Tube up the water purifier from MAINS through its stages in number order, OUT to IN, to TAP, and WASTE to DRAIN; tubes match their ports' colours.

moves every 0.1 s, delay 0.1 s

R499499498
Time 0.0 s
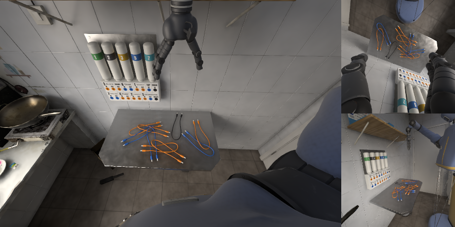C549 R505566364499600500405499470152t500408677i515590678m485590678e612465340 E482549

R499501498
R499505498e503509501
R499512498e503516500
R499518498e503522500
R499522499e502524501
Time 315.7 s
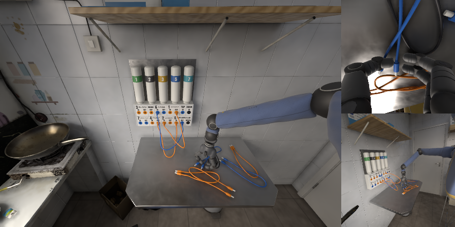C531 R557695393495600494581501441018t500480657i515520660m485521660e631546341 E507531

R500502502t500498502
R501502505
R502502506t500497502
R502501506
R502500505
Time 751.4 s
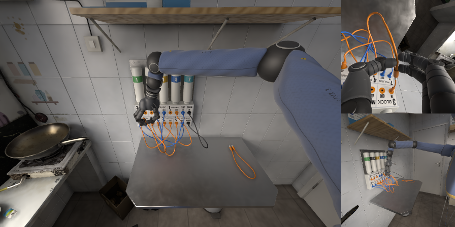C531 R460611405472596503411475463001t500485659i515508660m485510660e583519354 E507531

R478508545501528503500
R480514546500519502500
R485516538501509501500
R491515527e481511505
R495511517e487507503
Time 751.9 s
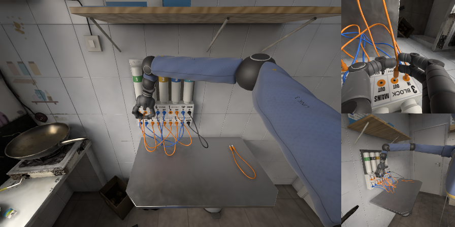C531 R452618427472595513404472498001t500485659i515508660m485510660e570528359 E507531

R496506510
R498503505501500500500m500498499
Rt500503499i500497499m500499500
Rt500502499i500498499
hold
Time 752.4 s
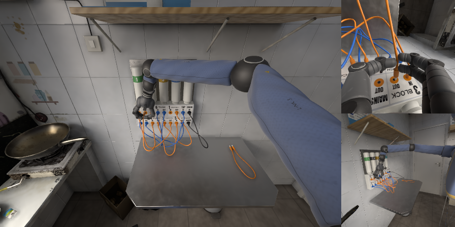C531 R451621431472595514404472498002t500485659i515508661m485511660e566530360 E507531

hold
hold
R500501501
R500503504
R500504505
R500503505
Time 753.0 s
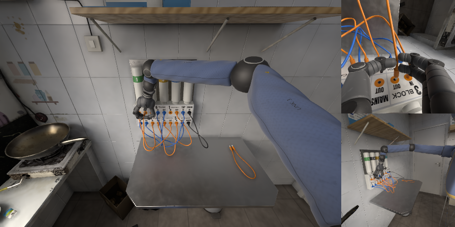C531 R451622432472595514404472498002t500485659i515508661m485511660e566530360 E507531

hold
R499499500
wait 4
R499499499
R500498500
R499499501
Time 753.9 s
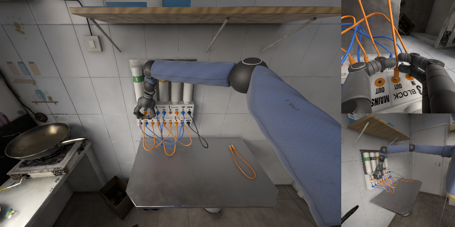C531 R452623434472595514404472498002t500485659i515508661m485511660e566531360 E507531

R498500502
R498502502
R498501502
R498501502
R498500502
